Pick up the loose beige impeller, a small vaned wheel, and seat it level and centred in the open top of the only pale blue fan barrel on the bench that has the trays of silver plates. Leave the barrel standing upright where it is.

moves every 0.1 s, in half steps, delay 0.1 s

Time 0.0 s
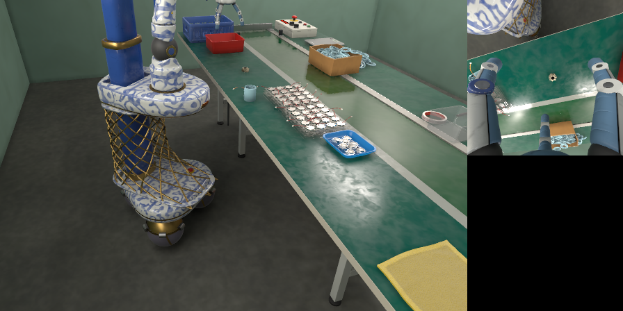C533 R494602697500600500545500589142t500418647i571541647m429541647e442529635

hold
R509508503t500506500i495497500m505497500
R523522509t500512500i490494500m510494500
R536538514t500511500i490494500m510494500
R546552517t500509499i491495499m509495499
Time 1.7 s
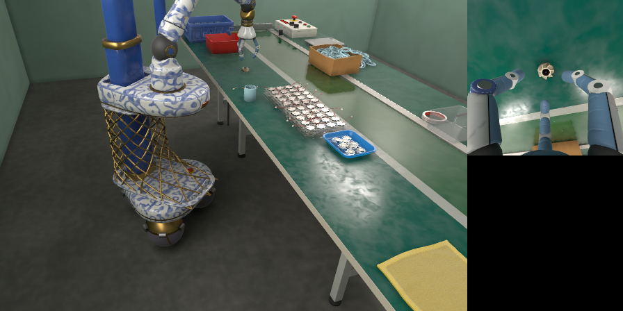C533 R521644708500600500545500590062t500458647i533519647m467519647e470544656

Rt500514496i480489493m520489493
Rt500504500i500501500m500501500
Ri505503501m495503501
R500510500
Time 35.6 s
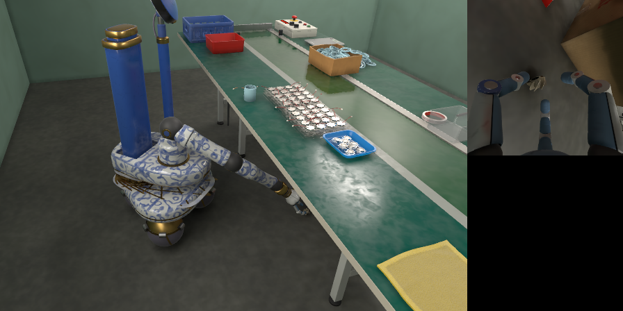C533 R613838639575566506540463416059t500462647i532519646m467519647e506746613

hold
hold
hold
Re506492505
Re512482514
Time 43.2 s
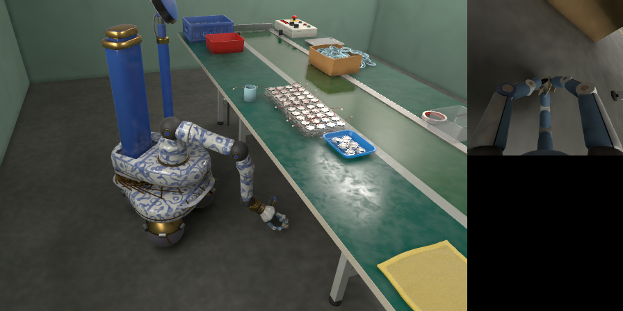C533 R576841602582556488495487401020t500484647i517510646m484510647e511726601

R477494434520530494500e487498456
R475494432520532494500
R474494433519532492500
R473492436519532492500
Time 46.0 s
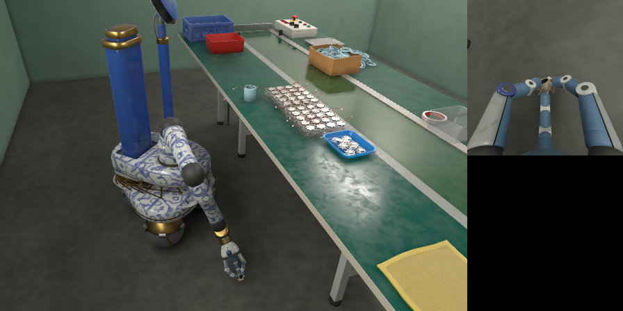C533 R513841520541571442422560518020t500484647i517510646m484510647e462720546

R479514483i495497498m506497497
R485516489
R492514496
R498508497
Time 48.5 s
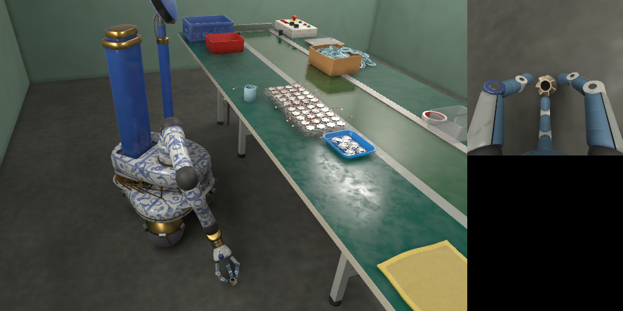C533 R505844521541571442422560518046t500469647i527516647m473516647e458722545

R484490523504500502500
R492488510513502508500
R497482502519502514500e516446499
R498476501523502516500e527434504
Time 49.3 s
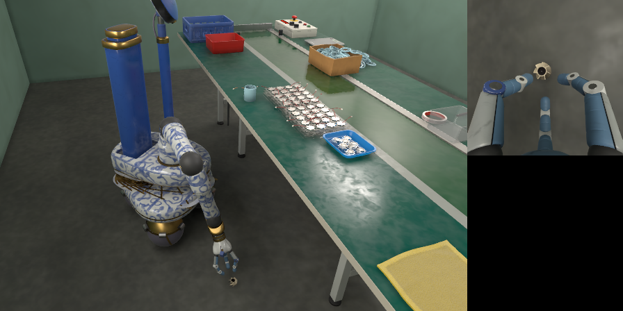C533 R503835524524590465414537534046t500469647i527516647m473516647e466700547

R517478479532504522500
R521482474531502520500
R522484473530502519500
R520488476526502516500
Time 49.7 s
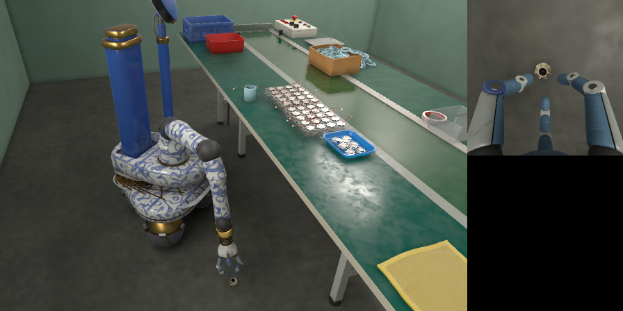C533 R506832520511598486411516542046t500469647i527516647m473516647e485696560

R516492484521502517500
R509496489519502514500
R505498494514502510500
hold
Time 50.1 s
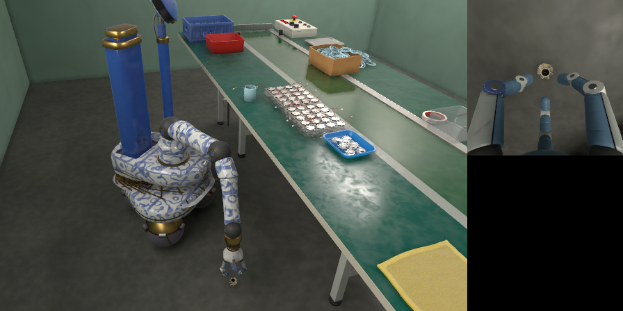C533 R508831517501600500410501544046t500469647i527516647m473516647e492704565

R500500500501500502500
hold
hold
R499516498t500495500i504502500m496502500
R501536497i505502500m495502500
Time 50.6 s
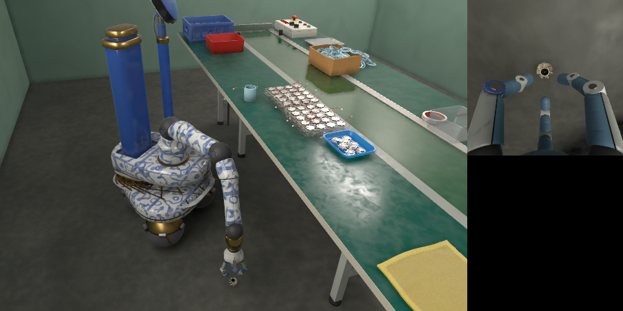C533 R508831517500600500410500544046t500469647i527516647m473516647e492705565

R501552497m496502500
R501558497
R500554500
R500544500
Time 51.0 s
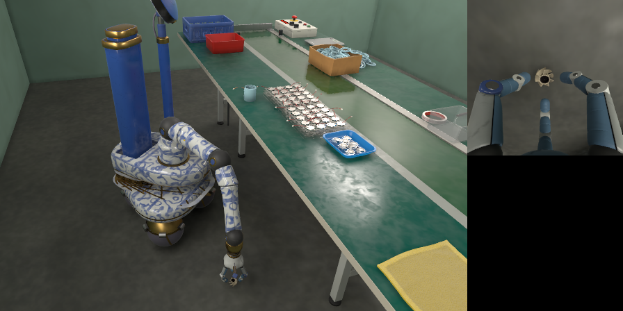C533 R508842517500600501410500544056t500464647i532518647m469518647e491717564

R500530500
R500520500
hold
hold
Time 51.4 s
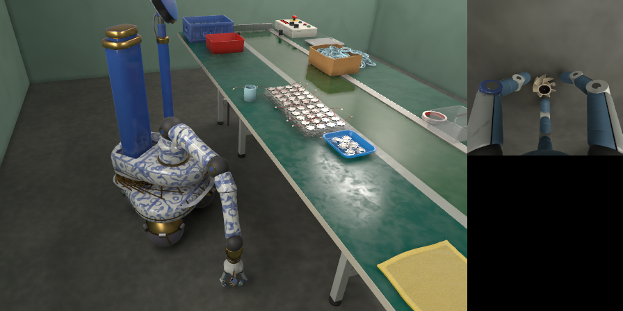C533 R508848517500600500410500544056t500464647i532518647m469518647e490722564

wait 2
Rt500506500i495497500m505497500
hold
Rt500506500i495497500
Rt500506500i495497500m505497500
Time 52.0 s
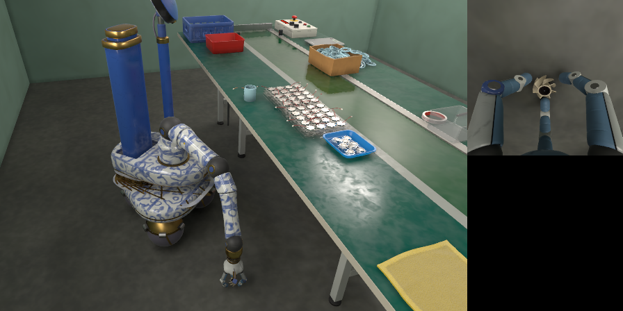C533 R508848517500600500410500544047t500469647i528516647m472516647e490722564

Rt500506500i495497500m505497500
Rt500506500i495497500m505497500
Rt500506500i495497500m505497500
Rt500502499i498499499m501499499
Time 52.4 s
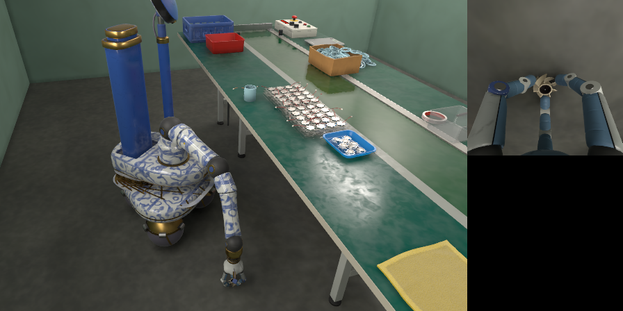C533 R508848517500600500410500544036t500475647i523513647m477513647e490722564

Rt500504498i494497498m505497498
Rt500507497i490495496m510495496
R499494498t500506498i492495497m508496497
R500484500t500504498i494496497m505498498
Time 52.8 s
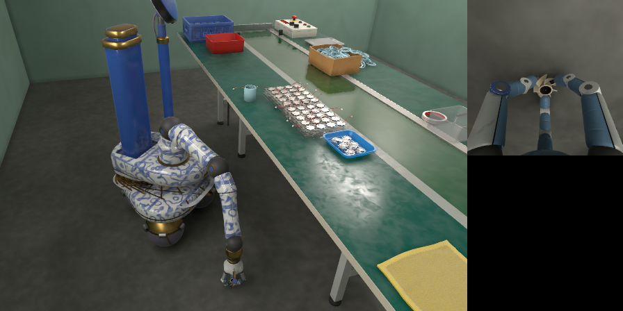C533 R508848517500600500410500544031t500478646i521513647m479511646e490721564

R500472500
R498462501
R494454502i496496498
R486448507
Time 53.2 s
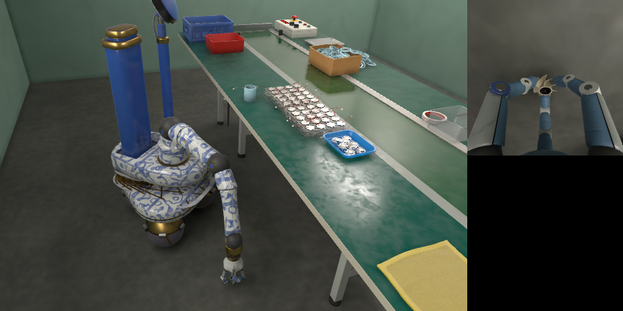C533 R508842517500600500410500544030t500478646i521513646m480511646e491713564

R476448514
R468454517
R465466519i496497498
R467476520i497498499
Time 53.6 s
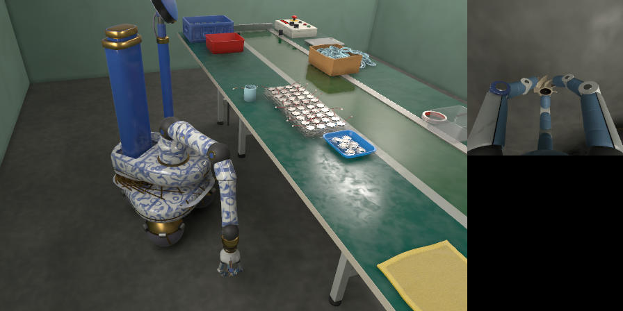C533 R502831520501600500410501544029t500478646i520511646m481512646e490700563

R472482516
R477488513
R486492507
hold
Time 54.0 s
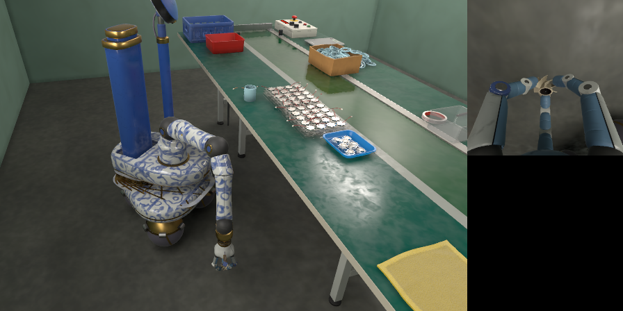C533 R497828523500600500410500544029t500478645i520511646m481512646e488694562

hold
hold
R500498500
R500494500
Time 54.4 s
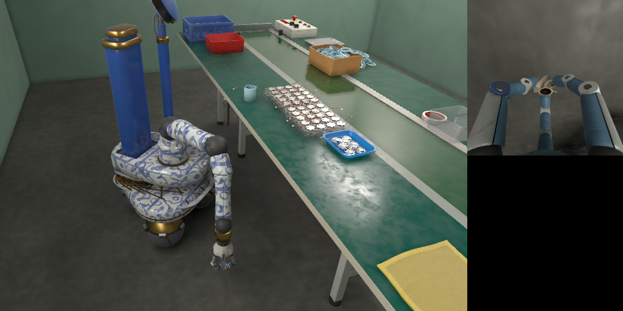C533 R496828523500600500410500544029t500478645i520511646m481512646e488694563

R500486500t500503500i496498499m502497499e496486498
R500480500e496478498
R500474500e499472498
R500468500e500466500
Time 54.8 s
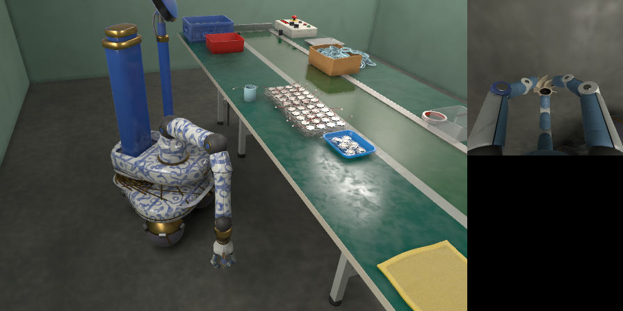C533 R496824523500600500410500544029t500478646i520511646m480511646e488690562

R500460500e500460500
R500454500e500454500
R500448500e501448502
R500446500e501448502
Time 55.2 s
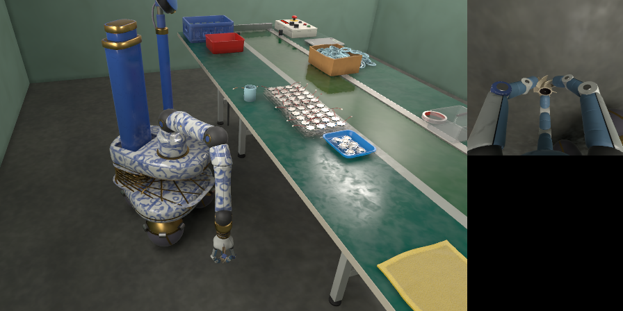C533 R496814523500600500410500544029t500478646i520511646m480511646e488680562

R500448500e501448502
R500450500e500450500
R500454500e500454500
R500454500e500454500
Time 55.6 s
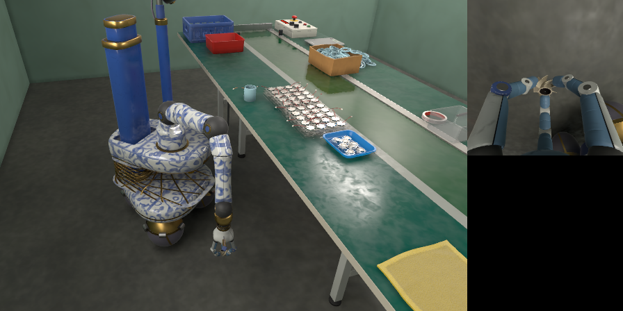C533 R496803523500600500410500544029t500478646i520511646m480511646e488670563

R500454500e500454500
R500454500e500454500
R500454500e500454500
R500454500e500454500
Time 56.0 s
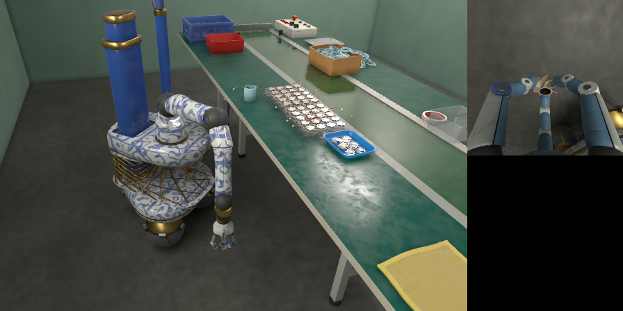C533 R496793523500600500410500544029t500478646i520511646m480511646e488660563

R500454500e500454500
R500452500e500454500
R500454500e500456500
R500458500e500458500
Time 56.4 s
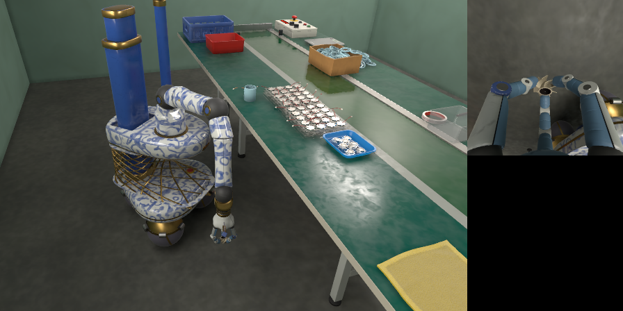C533 R496783523500600500410500544029t500478646i520511646m480511646e488650563

R500458500e500458500
R500456500e500458500
R500458500e500458500
R500456500t500503498i498498499e500456500
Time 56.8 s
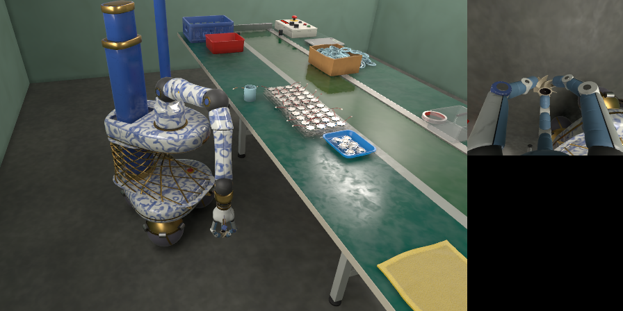C533 R496774523500600500410500544029t500478646i520511646m480511646e488641563

R500458500e500458500
R500460500e500460500
R500458500e500458500
R500454500e500456500
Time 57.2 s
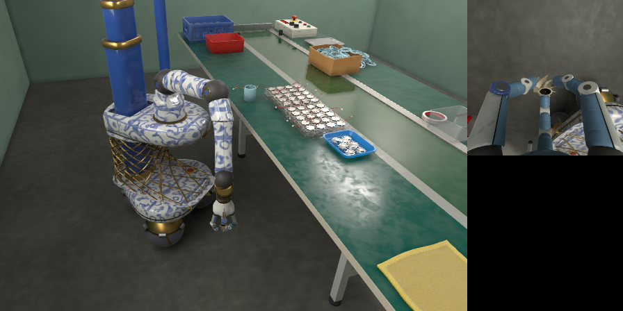C533 R496765523500600500410500544029t500478646i520511646m480511646e488632562

R500458500e500458500
R500460500e500460500
R500458500e500458500
R500458500e500458500
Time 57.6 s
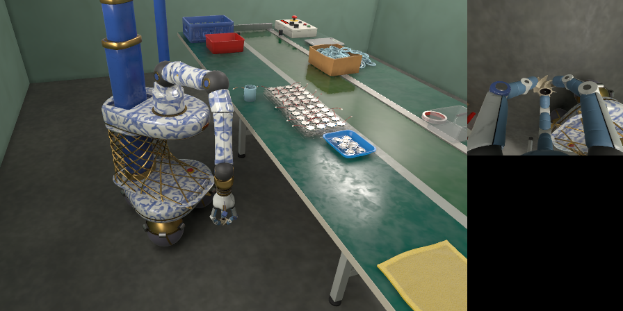C533 R496756523500600500410500544029t500478646i520511646m480511646e488623562

R500456500e500456500
R500456500e500456500
R500454500e500456500
R500458500e500458500
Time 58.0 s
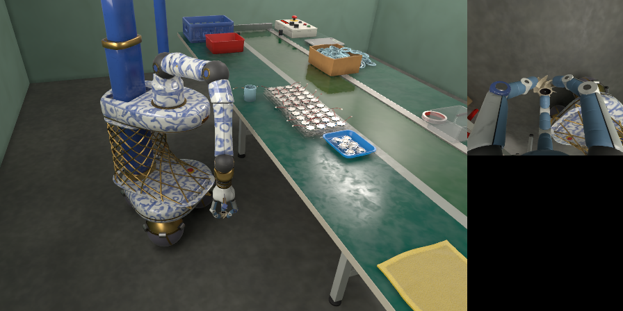C533 R497747523500600500410500544029t500478646i520511646m480511646e488614562

R500458500e500458500
R500456500e500456500
R500458500e500458500
R500464500e500464500
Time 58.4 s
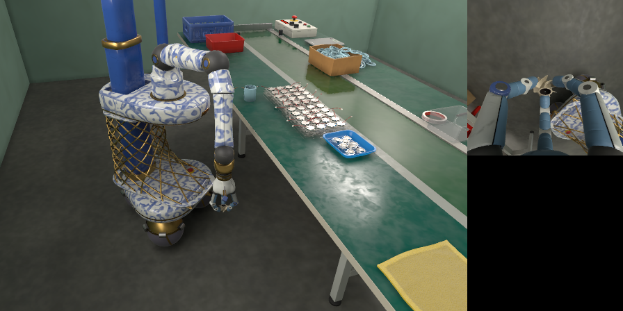C533 R497738523500600500410500544029t500478646i520511646m480511646e488605562

R500472500e502470499
R498478501e502478499
R498484501e500482500
R500492500
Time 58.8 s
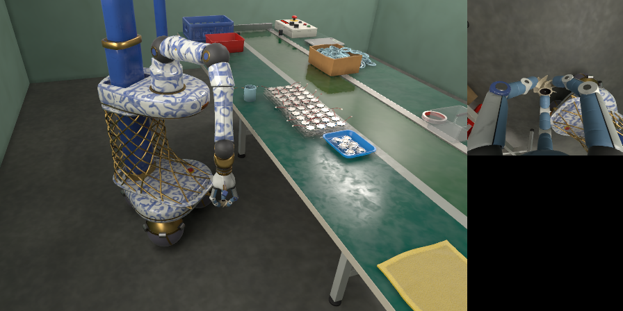C533 R496733523500600500410500544029t500478646i520511646m480511646e488600562

hold
hold
hold
R499482503500496500500
R499462503500490500500
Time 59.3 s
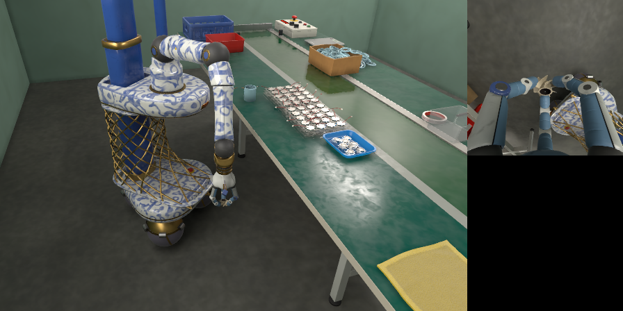C533 R496732523500600500410500543029t500478646i520511646m480511646e488598562

R499442506500488500500
R497428507500486500500
R498412508500484500500i498497499m504497498
R497400509501484502500t500504499i497496499m505496498
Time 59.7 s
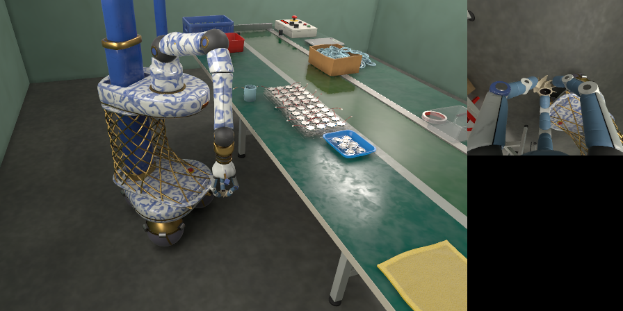C533 R496717525501600500406501534029t500478646i520511646m480511646e486585566

R498392511501484502500t500505499i496496498
R500392510501484502500m505495498
R497392509503482501500t500505498
R497392509503482501500i495497498m505495497
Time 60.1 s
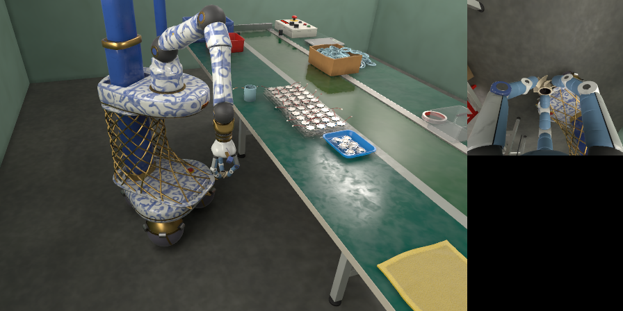C533 R496694527500600500402500522028t500478646i520510646m480511646e483567575

R498392508500484500500e469428543
R500392510501484502500
R498392511501482502500
R498394511501482502500
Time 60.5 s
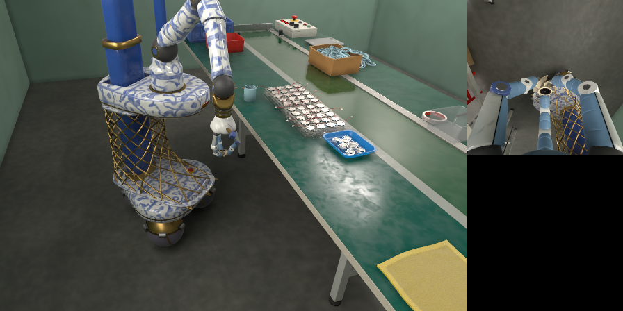C533 R495671529500600500400501509028t500478646i520510646m480511646e476552585

R501394516501484502500
R503396522501484502500
R508400536501484502500
R511408548501484502500
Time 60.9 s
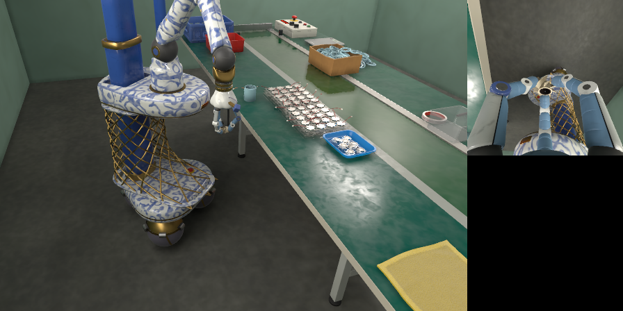C533 R496649534500600500400500497028t500478646i520510646m480511646e467541596

R518420565502482499500
R521432577502482499500
R526450588501484502500
R530466598501484502500
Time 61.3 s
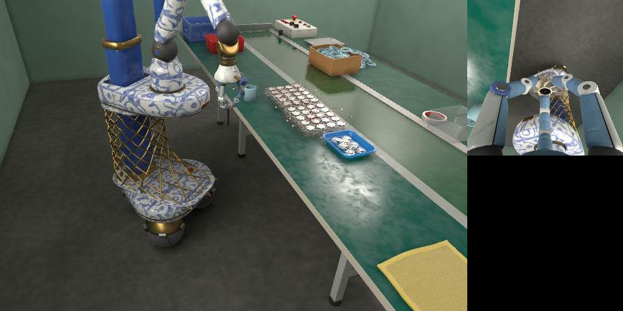C533 R500635550501600499401500485028t500478646i520510646m480511646e457534608

R534480600501484502500
R533490601503482501500
R533498601503482501500
R533502601501484502500
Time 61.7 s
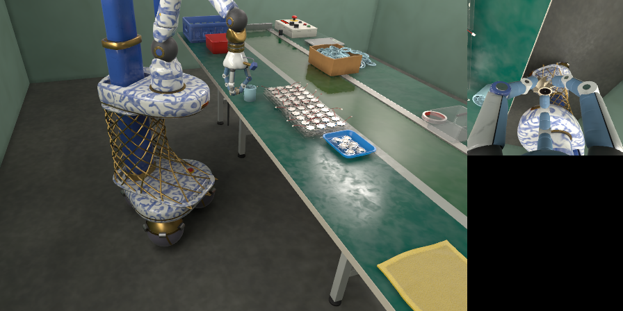C533 R507632572500600500404500472028t500478646i520510646m480511646e451531616

R534502603500484500500
R534502603502482499500
R531502602502484499500
R533502601503484501500
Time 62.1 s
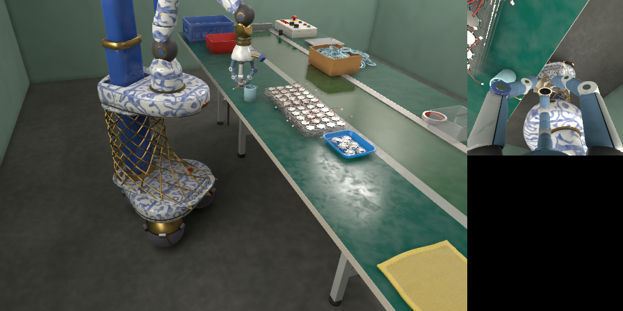C533 R514633594500600499408500461028t500478646i520510646m480511646e448530620

R532502597503484501500
R530502591502484499500
R524502578502486499500
R518500563502486499500
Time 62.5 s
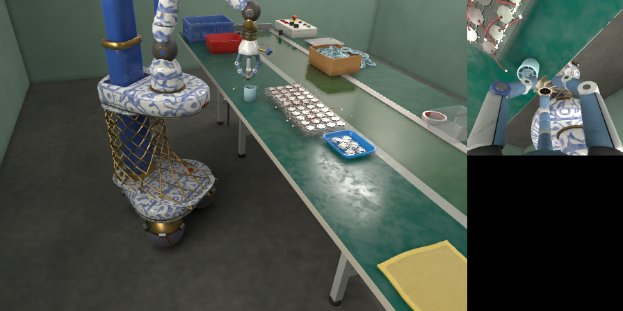C533 R520633613500600500413500451028t500478646i520510646m480511646e451530623

R515500543500488500500
R509500528500490500500
R505500514i496498498
R501500504503498501500
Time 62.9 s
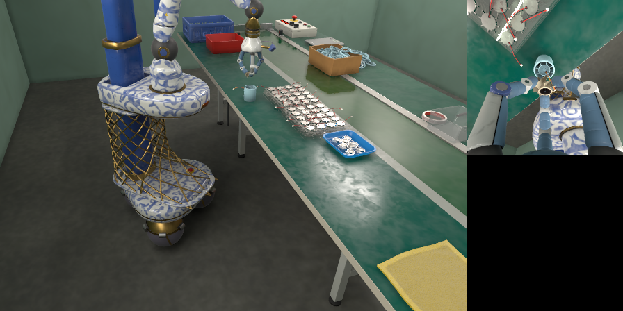C533 R523634620500600499417500445028t500478646i519510646m480511646e452531625

hold
hold
R505516497502500503500
R508534494506500508500
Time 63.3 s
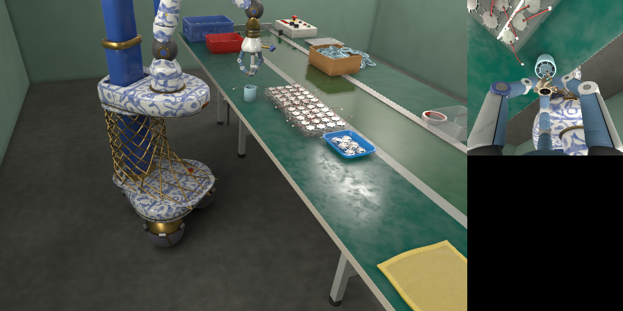C533 R523635620499600501417499444028t500478646i519511646m480511646e454531624

R509544496507500510500
R505542497506500508500
R503534498503500505500
R502526499
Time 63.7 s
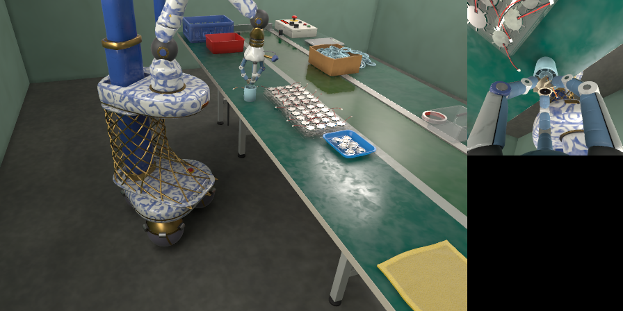C533 R524643619492600505417496444028t500478646i519511646m480511646e463534624

R500518500
R500510500
hold
hold
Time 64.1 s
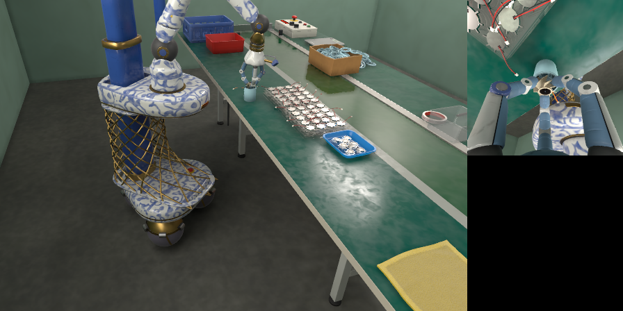C533 R524646619493600505417497444028t500478646i519511646m480511646e465535624

hold
Rt500503499i498499499m503497498
Rt500499500i499500500m501500500
Ri501500500m499500500
Rt500498500i502501500m498501500
Rt500498500i503501500m498501500
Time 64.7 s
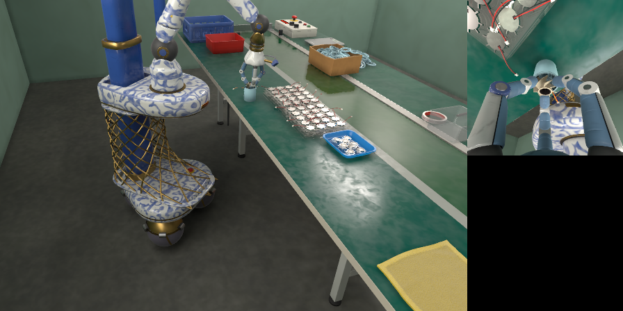C533 R524646619493600505417497444030t500477646i520511646m479511646e464535624

Rt500497500i503502500m497502500
Rt500491500i508505500m492505500
Rt500486501i511507501m489507501
hold
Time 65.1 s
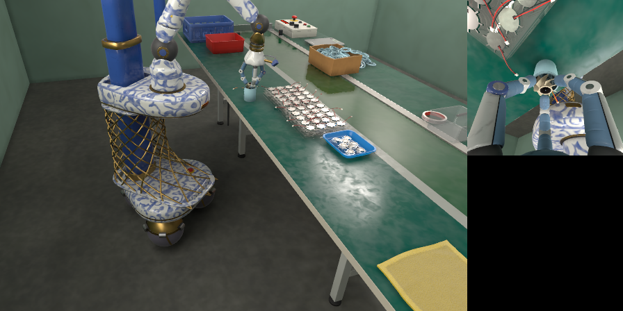C533 R524646619493600505417497444042t500471646i525514646m474514646e464535624

Rt500493500
Ri503502500
Rm499501500
R500490500
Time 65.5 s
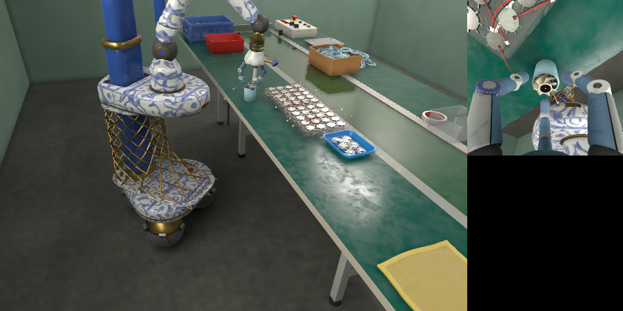C533 R524646619493600505417497444060t500461646i533519647m467519647e464535624

R500474500
R498454501
R500436500
R500426500
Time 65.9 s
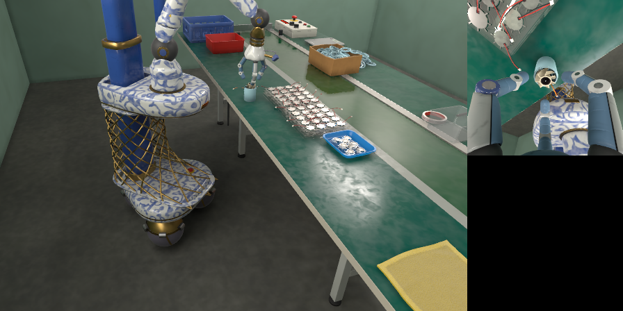C533 R524637619493600505417497444061t500461646i534519647m467519647e459533624

R500426500
R500438500
R500454500
R500472500
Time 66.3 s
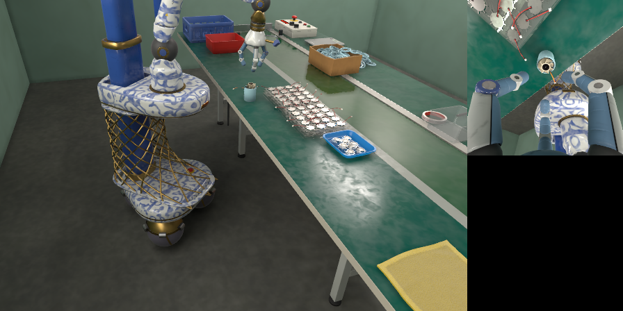C533 R524624619493600505417497444061t500461646i534519647m467519647e454531624

hold
hold
hold
hold
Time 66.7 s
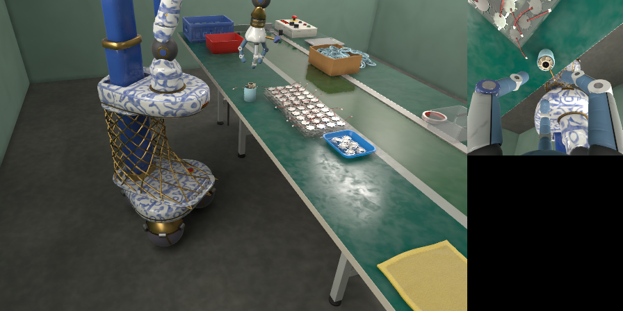C533 R524623619493600505417497444061t500461646i534519647m467519647e453531624

hold
hold
hold
hold
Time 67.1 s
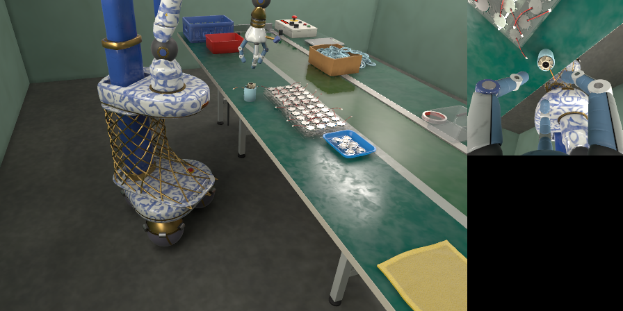C533 R524623619493600505417497444061t500461646i534519647m467519647e453531624

hold
hold
hold
hold
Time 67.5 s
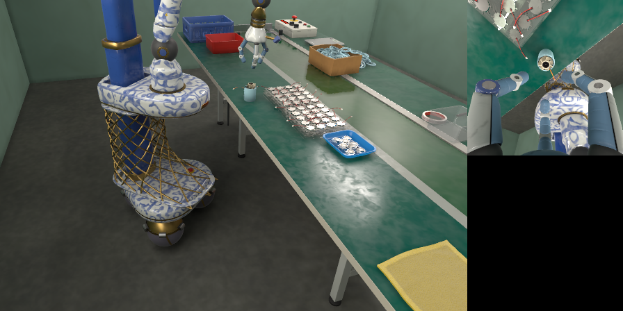C533 R524623619493600505417497444061t500461646i534519647m467519647e453531624

done
